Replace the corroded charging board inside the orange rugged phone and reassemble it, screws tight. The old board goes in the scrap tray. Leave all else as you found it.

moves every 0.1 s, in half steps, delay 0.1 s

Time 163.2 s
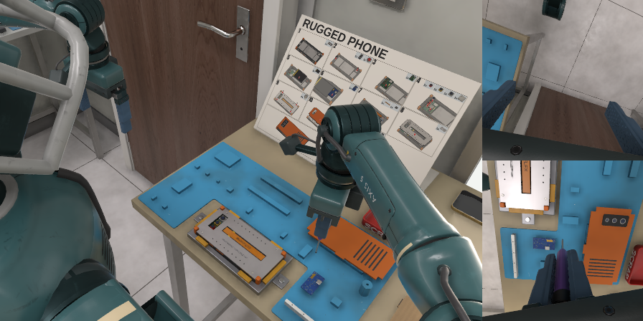C542 R541636354500600500546500589014e548582279 L436625416500600500417500556110e365580434

R577500449499532498500
R559504462499526498500
R538506477500516500500
R517510490500508500500
R505510496
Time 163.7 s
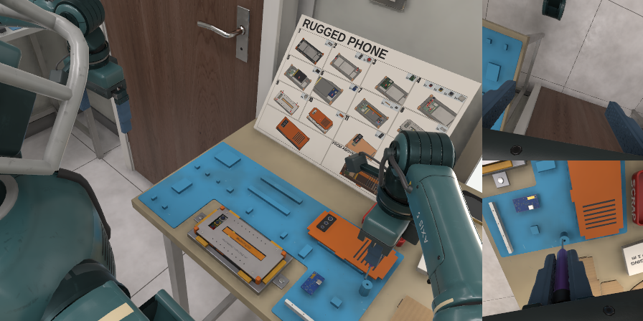C542 R559637342500600500568500574014e547586268 L436625416500600500417500556110e365580434

R500506500
hold
hold
R501502502
R501506502
R501510502
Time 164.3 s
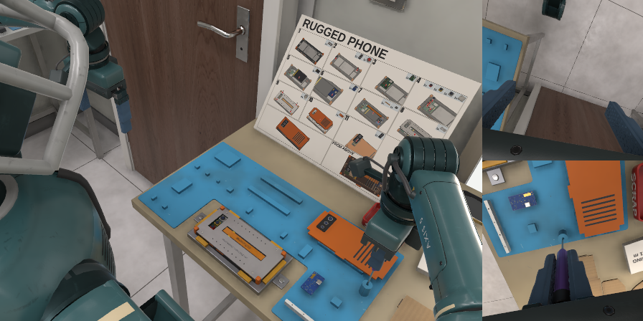C542 R560638342500600500569500573014e547586268 L436625416500600500417500556110e365580434

R500510500
R500508500
hold
hold
hold
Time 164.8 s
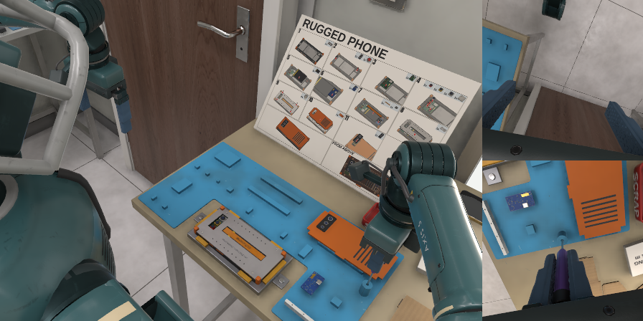C542 R560640342500600500569500573014e547587268 L436625416500600500417500556110e365580434

R500516500
R500530500
R500530500
R500518500500500500520
R500508500
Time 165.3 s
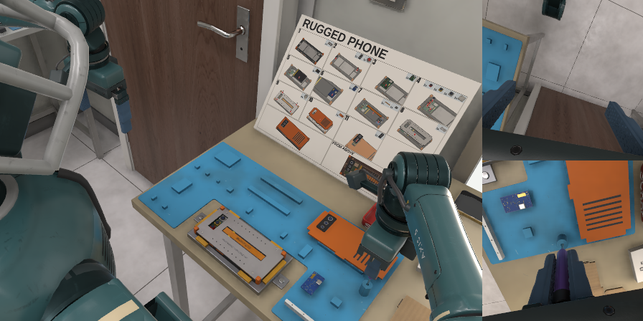C542 R560645342500600500569500573014e548589268 L436625416500600500417500556110e365580434

hold
hold
hold
hold
R498500501
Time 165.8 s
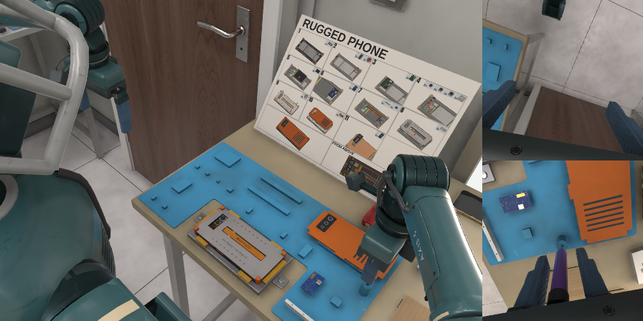C542 R560646342500600500569500573034e548589268 L436625416500600500417500556110e365580434

R490500510
R479500518
R464500532e502482530
R450500544500500500540
R433504541500502500540
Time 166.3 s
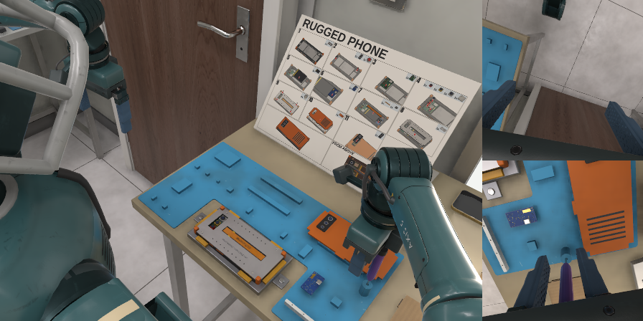C542 R555646347500600500569500573034e548587271 L436625416500600500417500556110e365580434

R419512532500500500540
R411514528500500500540
R405516530500500500538
R402516532e497482554
R404516531e493480562
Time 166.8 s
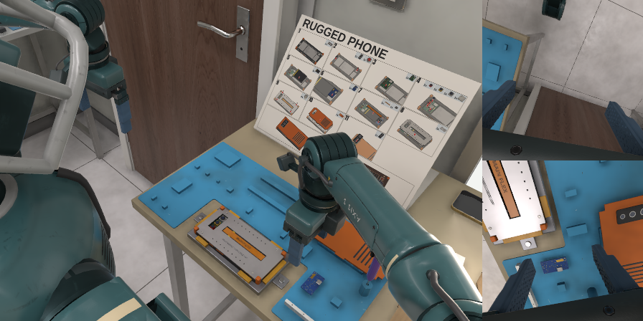C542 R532649356500600499569500573075e549584282 L436625416500600500417500556110e365580434

R404516531e491482566
R404516531
R414514525
R431512521
R458506513
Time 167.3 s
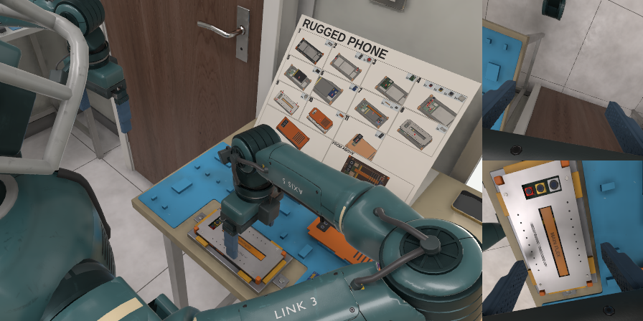C542 R508653363501600499569500573090e546580300 L436625416500600500417500556110e365580434

hold
hold
hold
hold
hold
R500514500
